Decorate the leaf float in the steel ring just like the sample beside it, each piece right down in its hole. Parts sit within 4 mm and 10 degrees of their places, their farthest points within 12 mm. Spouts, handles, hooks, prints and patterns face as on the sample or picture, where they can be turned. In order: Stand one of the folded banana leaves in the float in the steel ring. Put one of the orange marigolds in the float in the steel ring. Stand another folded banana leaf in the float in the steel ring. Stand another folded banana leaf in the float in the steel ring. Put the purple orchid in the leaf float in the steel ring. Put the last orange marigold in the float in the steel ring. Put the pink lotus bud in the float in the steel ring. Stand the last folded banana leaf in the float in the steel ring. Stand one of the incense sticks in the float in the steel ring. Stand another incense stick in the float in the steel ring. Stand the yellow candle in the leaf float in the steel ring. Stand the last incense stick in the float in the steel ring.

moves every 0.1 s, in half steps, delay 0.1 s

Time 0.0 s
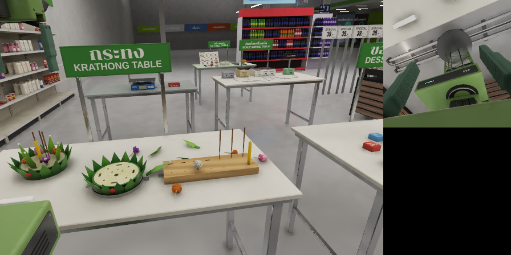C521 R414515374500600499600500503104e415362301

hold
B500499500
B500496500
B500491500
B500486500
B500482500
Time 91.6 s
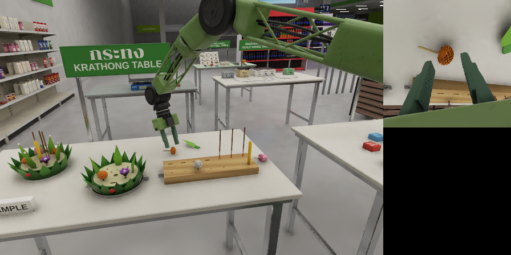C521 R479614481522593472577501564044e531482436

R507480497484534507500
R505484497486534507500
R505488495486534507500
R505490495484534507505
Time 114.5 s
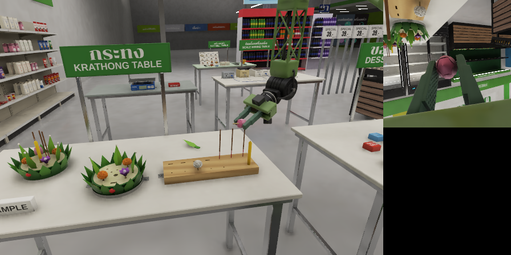C521 R532575424429544445567517427030e584432445

B500500550
B500500536
B500500521
hold
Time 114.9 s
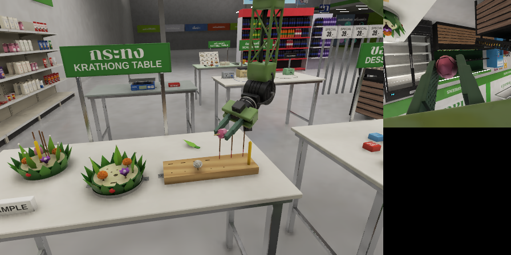C521 R520575408436544437574517435030e569432435

hold
hold
hold
hold
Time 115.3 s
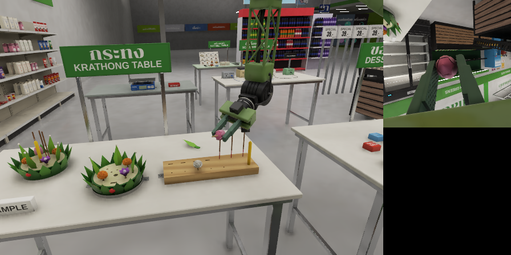C521 R520575408436544437575517436030e569432435

R483494504508496502500
R463490508516490504500
R451492507522484503500
R446498512528482502500
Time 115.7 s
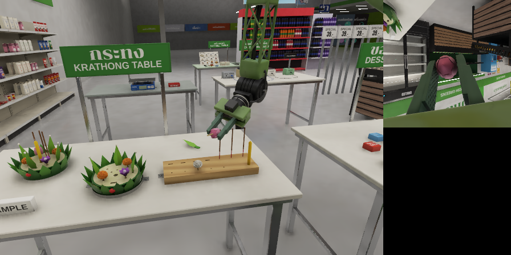C521 R513573409440549437579524443030e566429430

R446502514531480501500
R446504512531480501500
R446508512531482501500
R447508515533482501500
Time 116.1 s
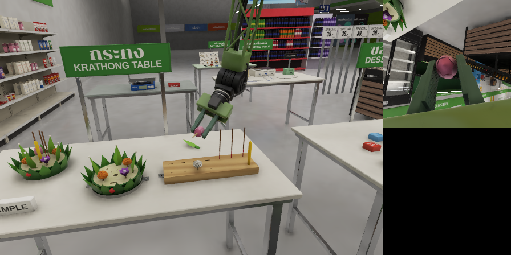C521 R501574412448563442586536463030e560426421

R447508515533482501500
R446510514531482501500
R446510514531482499500
R446510514533482501500
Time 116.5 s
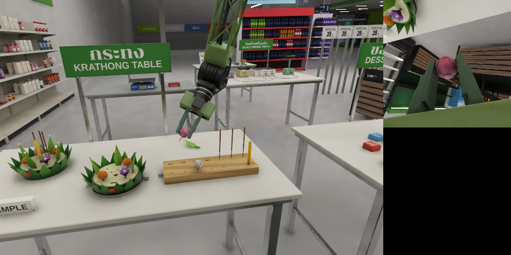C521 R489577416456575451589542485030e553424413

R445512516533482501500
R445514516533484501500
R445514516533484501500
R445512516533484501500
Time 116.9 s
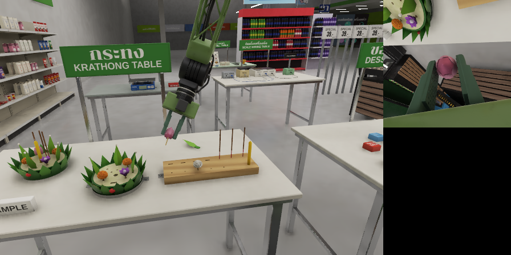C521 R477579419461585465590544508030e546424405

R443514516533484501500
R441514517532484503500
R441514517532482503500
R441516517533482501500
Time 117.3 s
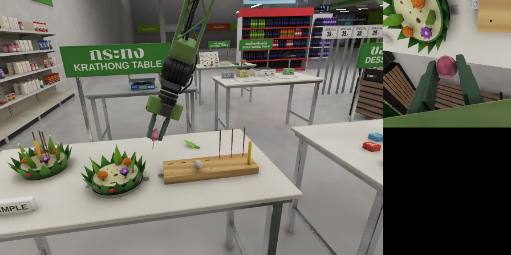C521 R465582423464591482586541530030e539427399

R441516515532484503500
R439516515532484503500
R440516519534484504500
R439518517534486506500
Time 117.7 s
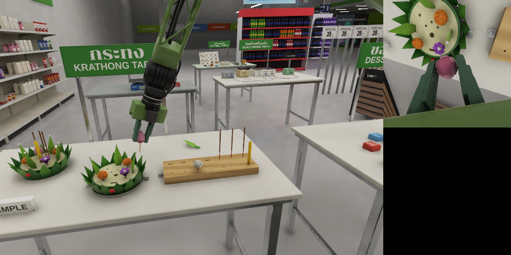C521 R451586427463593500581532550030e531432393

R439520517532486505500
R437522516532484505500
R434522518534484506500
R437524516534484506500
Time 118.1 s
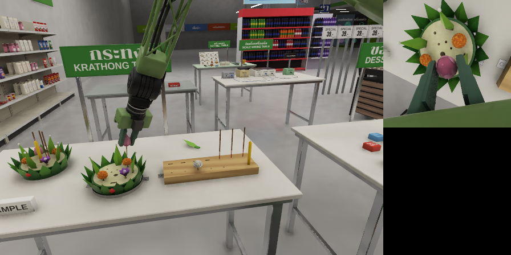C521 R438591431459589517573521565030e522439389

R434524518533484507500
R434528518531486507500
R435530516529486507500
R444534514527488506500
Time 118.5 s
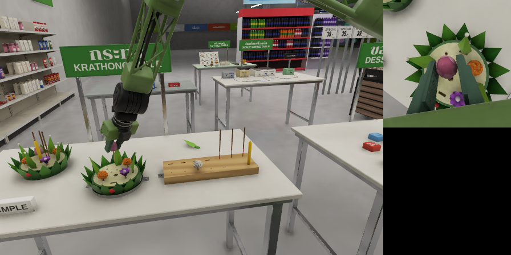C521 R423597435452582532564507577030e513450386

R459534511521490507500
R474534506514492503500
R487522505
R496508501502500500500
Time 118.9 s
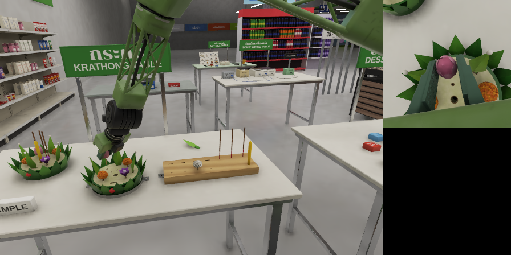C521 R416603437448577538559500581030e508458386

hold
hold
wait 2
R502498502
hold
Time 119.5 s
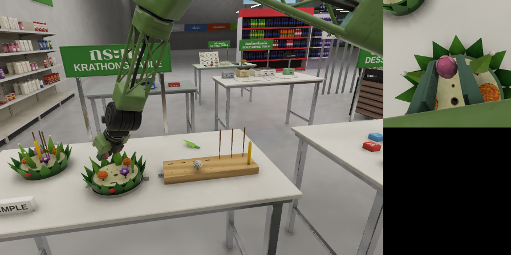C521 R417603436448576538559500581030e508458386

R502500500
hold
hold
hold
R500510500
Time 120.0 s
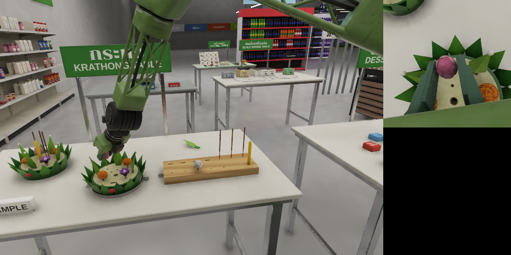C521 R417603437448576538559500581030e508458386

R500518500
R498518502
R500514500
R500512500
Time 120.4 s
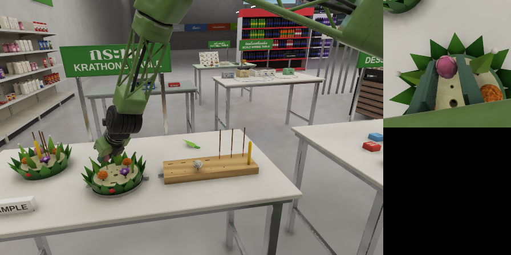C521 R417606437448576538559500581030e507461386

R500512500
hold
hold
R500502500
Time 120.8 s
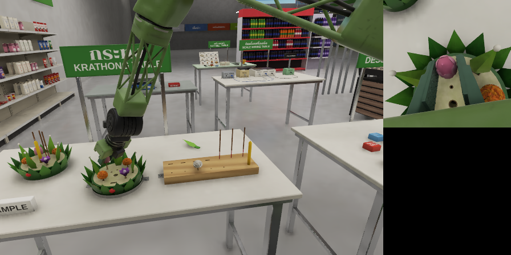C521 R417608437448576538559500581030e506462386

hold
R500502500500500500512
hold
hold
hold
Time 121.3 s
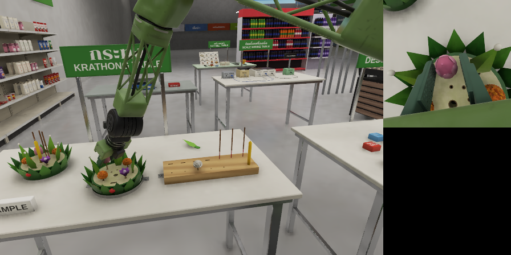C521 R417608437448576538559500581042e506462386

hold
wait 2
R503488497
R508474494
R514458491
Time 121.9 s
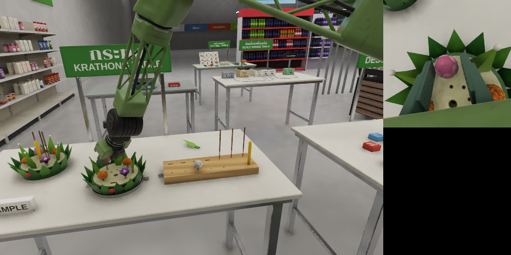C521 R417606436448576538559500581042e507460386

R517452489498500498460
R510460490487496495460
R504474491475494492461
R500488498476494488500
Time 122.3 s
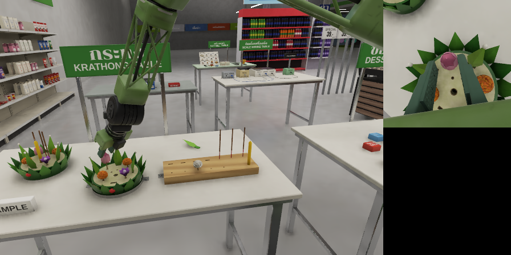C521 R420597434449580532558504582020e512451386

R498494500480496487500
R498498500483496486500
R497500503484498480500
R495502503485498474500
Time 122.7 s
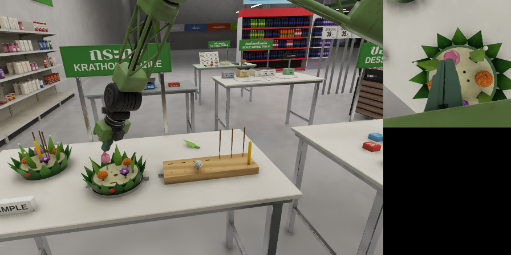C521 R420596434457588518556510582000e513452389

R495502503488500471500
R499502506494502472500
R499502504497502475500
R499502504500502482500
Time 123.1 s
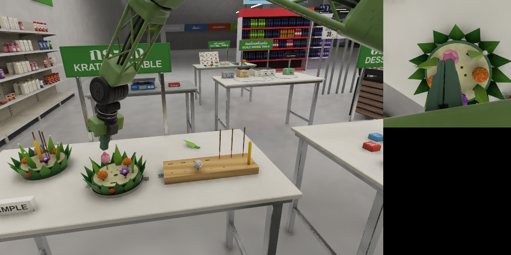C521 R419597435476596512558504581000e510458389

R499510504502502490500
R500518500
R500524498500500498500
R500522500
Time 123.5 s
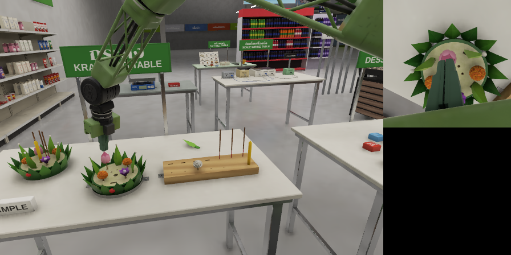C521 R419600435483598512559500581000e508462389

R500518500
R500522500
R498526500
R500526500
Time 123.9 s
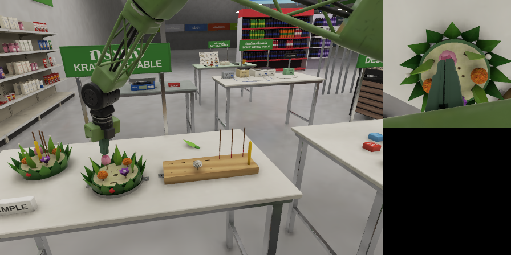C521 R419603435483598513559500581000e507464390

R500520500
hold
hold
R500494498
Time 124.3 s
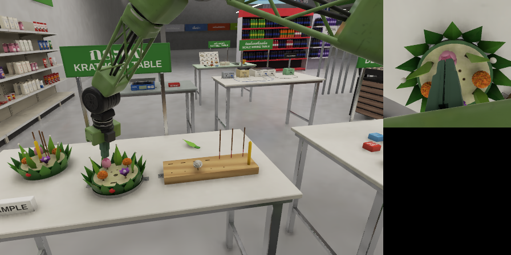C521 R419605435483598513559500581000e507465390

R502478500
R511458507498500500500
R523450517497500497500
R543454538495502495500
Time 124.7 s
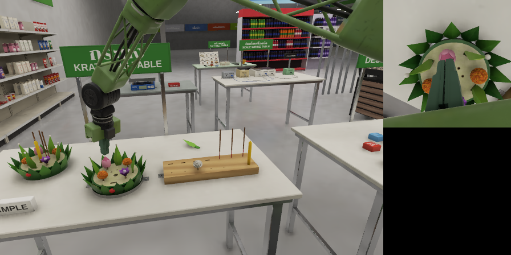C521 R421599436484598512559500581000e510460391

R563464555494502490540
R576476564492500490540
R578488565492502490540
R578498565492502490534
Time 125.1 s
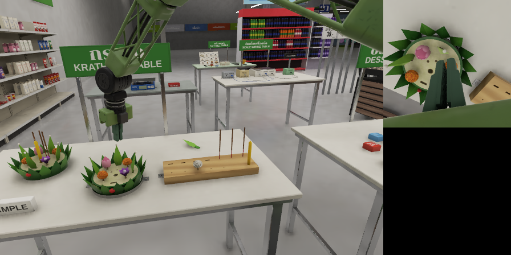C521 R435592448490599507560500580016e518454400

R578504565492500488500
R580506565492502488500
R578508565492502490500
R578512565492502490500
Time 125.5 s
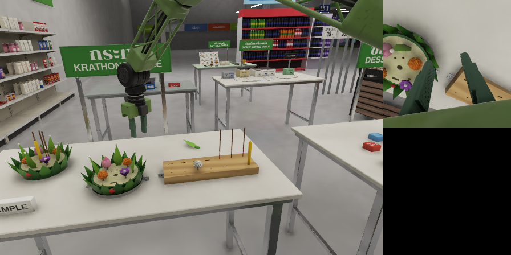C521 R454593464499600500561501579043e526454412

R578514565492502488500
R578518565492500488500
R578520563492500490500
R578520563492502490500
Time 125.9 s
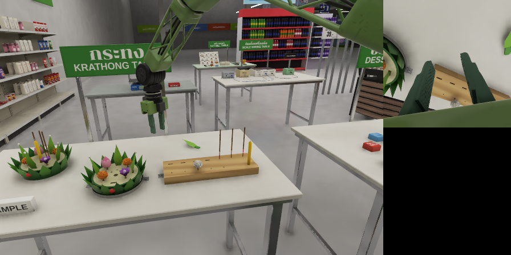C521 R472597478507600494561501579043e533458424

R576522562492502488500
R576528562492502488500
R575532560494502490500
R569534557494502492500
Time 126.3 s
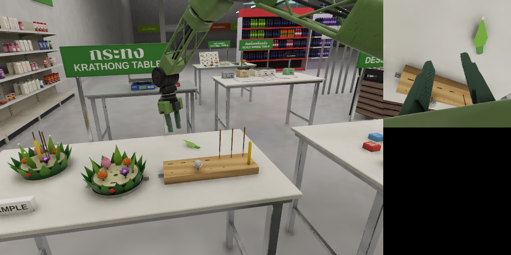C521 R486602490513598489562500578043e540464435

R561536547494500492500
R544538532497500493500
R529532519499500496500
R513520507
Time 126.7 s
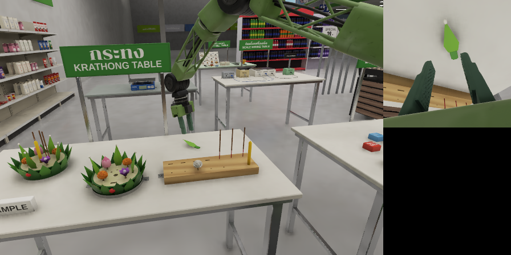C521 R498609499518597485563500578043e544472443

hold
hold
hold
R503526497
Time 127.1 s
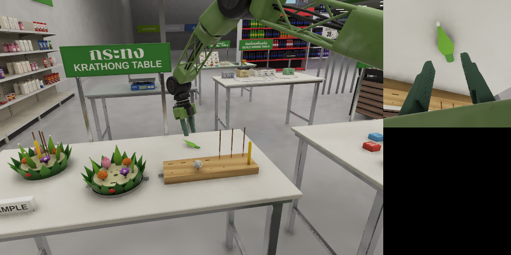C521 R499611499519597485563500578043e544472443

R505550495
R505556495
R505546495500502500500
R505534495
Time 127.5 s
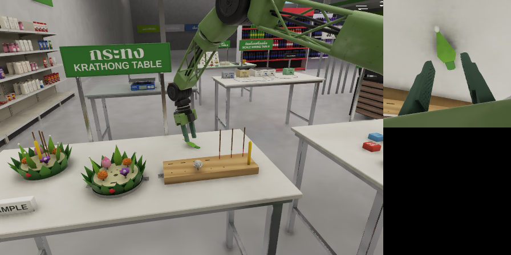C521 R500620498519597485563500578043e542479445

R502526498
R502518498
R500510498
R500504500
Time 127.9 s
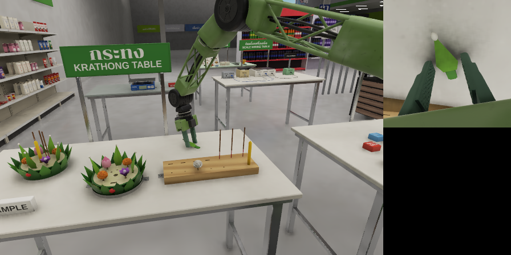C521 R501625498519597485563500577043e542481446

hold
R500500500500500500490
R500500500500500500487
hold
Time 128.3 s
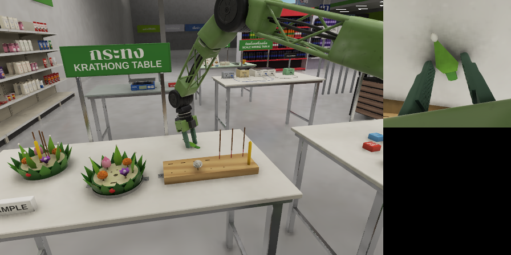C521 R501626498519597485563500577039e542482446

hold
hold
hold
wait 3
R500486500
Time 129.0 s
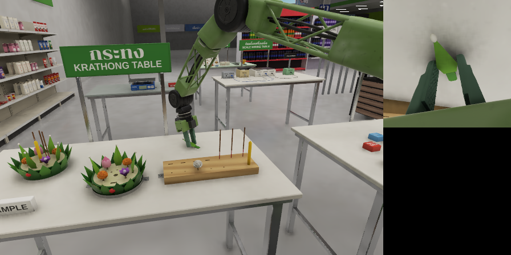C521 R501626498519597485563500577031e542481446

R504470499500498498500
R521458497500490498500
R542456495502482498500
R567460493504474499500
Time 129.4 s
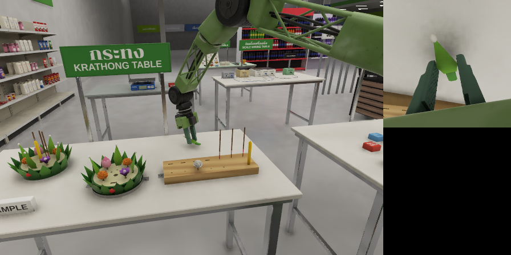C521 R504619497520597486559499581031e544473444

R585468488507468497500
R593480488507464497500
R593486488507462497500
R593496488507462497500
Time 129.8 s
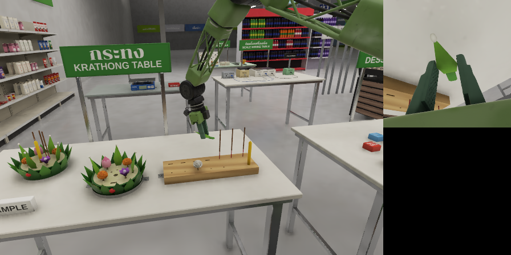C521 R523613495523597496538494592031e553458442

R590504490505462497500
R584514490505466497500
R576524490507470497500
R555532492505478497500
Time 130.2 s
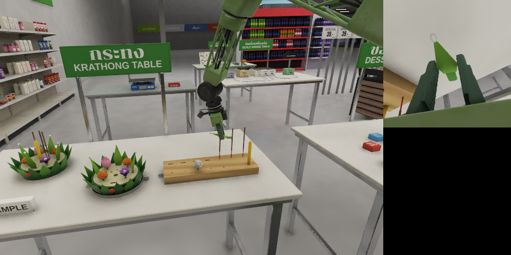C521 R542615492524597507511490599031e560452444

R532534495502486498500
R513524499
hold
hold
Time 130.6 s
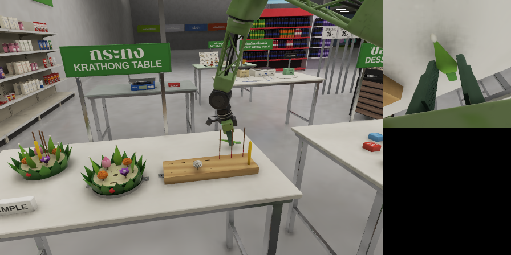C521 R548621491524596511502488599031e560454446

hold
R498512500
R498522500500500498500
R498524502
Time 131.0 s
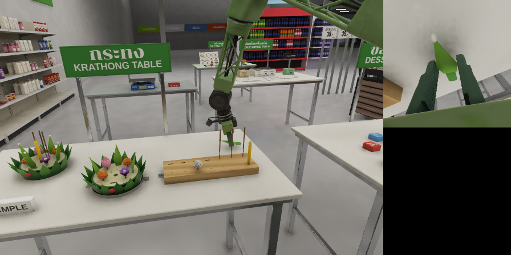C521 R548623491525596511502488599031e559456446

R500518500
R500508500
hold
R500500500
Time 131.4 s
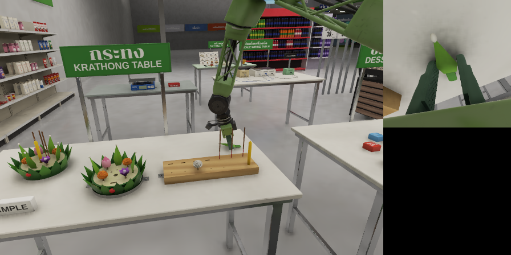C521 R548625491525596512502488599031e559458447

hold
R500500500498500500510
R500498500
hold
R500498500
